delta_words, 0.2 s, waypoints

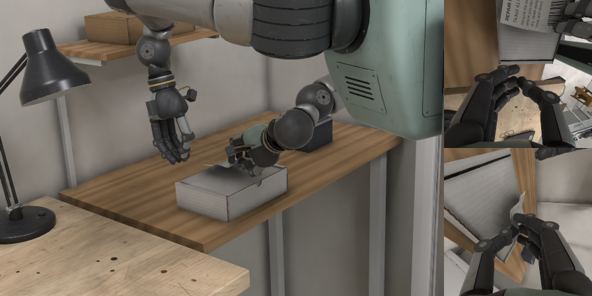R 14 506 1427, -44 50 75, -26 -87 42, 0, tips 0 -7 143, 23 2 144, 0 7 146, -23 3 146. L -121 480 1402, 18 97 -17, 73 -24 -64, 0, tips 0 7 145, 23 -7 146, 0 -8 147, -23 -2 146. Base. Camera 616, -2 32 95, 100 6 0

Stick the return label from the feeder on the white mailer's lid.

R left 1 away 1 tipaway 0t500505497i500500500m500491496r500499499 L right 2 near 1 cw 1 open 1t500496499i500501500m500504498r500500500 B500500500
